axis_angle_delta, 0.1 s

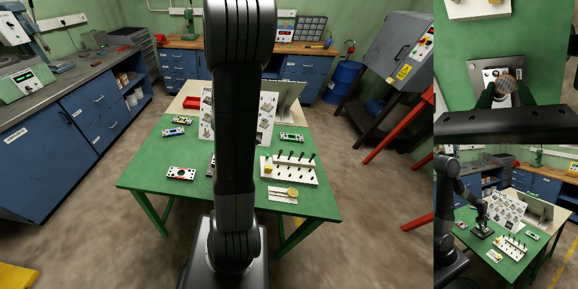R 412 29 948, 0 -1 -100, -100 -2 0, 42. Base. Camera -89 15 1538, 70 13 -70, 18 -98 0

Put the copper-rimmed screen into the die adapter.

position: 1.5 3.6 0.1; rotation: 0.99 -0.16 0.05 0.5; gripper: 3.3
base: 0.0 0.0 0.0
